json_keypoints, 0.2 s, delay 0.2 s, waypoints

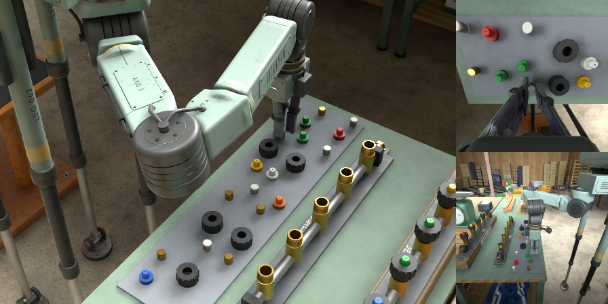R 492 153 36, 0 0 -100, 0 -100 0, 13. Camera 985 -719 916, -42 59 -69, 82 58 0
{"arm": {"points": [491.9, 153.1, 156.3, 491.6, 169.3, 36.3, 491.5, 136.4, 36.4]}}

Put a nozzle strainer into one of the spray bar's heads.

{"arm": {"points": [505.8, 152.6, 181.6, 505.8, 167.3, 61.6, 505.8, 137.8, 61.6]}}
